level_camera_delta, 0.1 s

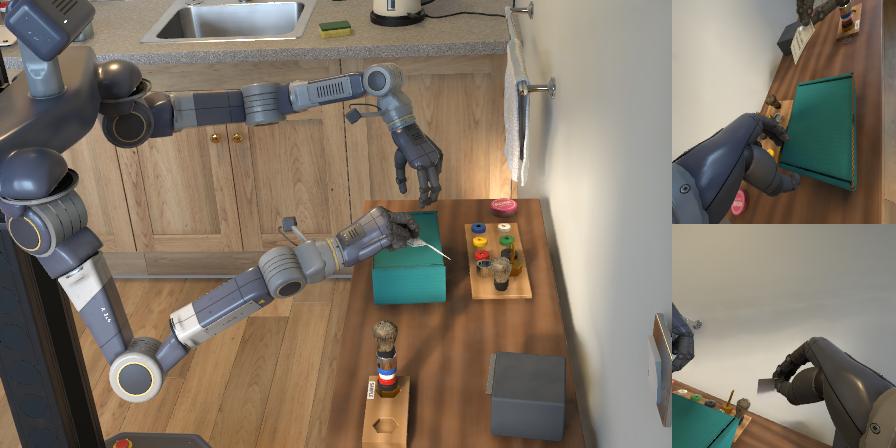R 70 811 1401, 76 47 44, 54 -84 -5, 0, tips 15 41 123, 24 50 125, 7 54 125, -10 43 56, -22 42 51. L 99 867 1656, -4 100 5, -60 -6 80, 51, tips 15 -14 124, 23 -79 126, 7 -80 125, -10 -40 66, -22 -39 60. Base. Camera 1000, -3 49 87, 100 7 0

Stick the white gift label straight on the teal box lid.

R493511551500498494500t501505498i499496499m499497499r500500500l500500501 L500500501501502500499t500500500i500500500r500500500l501500499 B500500500
